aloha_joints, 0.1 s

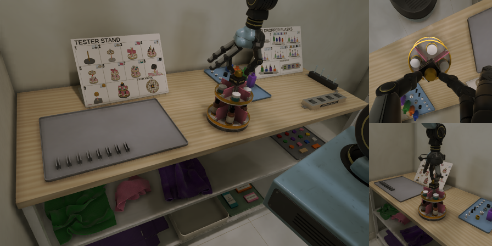R joints 25 27 6 111 -3 39 -71, 642 -205 258, 5 0 -100, 59 80 3, 38, tips 0 -32 176, 30 121 160, 0 30 178, -30 124 157. Torso joints 583. Camera 40 601 684, 60 -53 -60, -60 -79 10
[0.439, 0.472, 0.113, 1.941, -0.048, 0.684, -1.239, 0.25, 0.000, -0.032, 0.176, 0.030, 0.121, 0.160, 0.000, 0.030, 0.178, -0.030, 0.124, 0.157, 0.583]

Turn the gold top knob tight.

[0.532, 0.486, 0.220, 1.930, -0.099, 0.706, -1.571, 0.25, 0.000, -0.032, 0.176, 0.030, 0.125, 0.156, 0.000, 0.030, 0.178, -0.030, 0.124, 0.157, 0.583]
